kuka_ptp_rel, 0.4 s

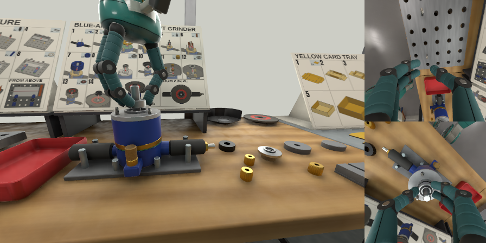R joints 123 38 -74 101 103 -89 -40, 423 42 126, -2 4 -100, -64 76 5, 23, tips 0 -21 145, 12 19 146, -12 21 146. L joints 114 118 -74 113 -69 99 14, 373 452 195, 0 0 -100, 98 -17 0, 19, tips 0 19 145, 12 -18 146, -12 -18 147. Torso joints 394. Base. Head -6 16. Camera 190 -10 147, 96 -10 -27, -11 -99 0

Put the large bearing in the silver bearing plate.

R: PTP_REL {A1 -0.26, A2 -0.50, A3 -0.49, A4 -0.20, A5 -0.41, A6 -0.09, A7 0.11}
R: GRIP(8.3)
L: GRIP(19.3)
